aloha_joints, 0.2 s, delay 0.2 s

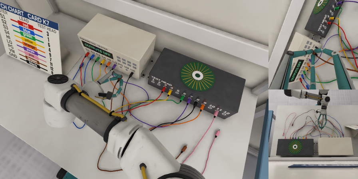R joints 124 31 -104 119 -127 85 99, 650 -69 162, 83 -11 -55, -54 7 -84, 8, tips 0 -8 198, 11 4 199, -10 4 199. Torso joints 254. Base. Camera 386 -288 724, 40 21 -89, 47 -88 0
[2.169, 0.543, -1.820, 2.071, -2.211, 1.477, 1.723, 0.04, 0.000, -0.008, 0.198, 0.011, 0.004, 0.199, -0.010, 0.004, 0.199, 0.254, 0.000, 0.000, 0.000]

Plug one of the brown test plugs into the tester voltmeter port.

[2.012, 0.417, -1.891, 1.997, -2.390, 1.465, 1.842, 0.00, 0.000, -0.007, 0.198, -0.002, 0.001, 0.194, 0.003, 0.001, 0.194, 0.254, 0.000, 0.000, 0.000]
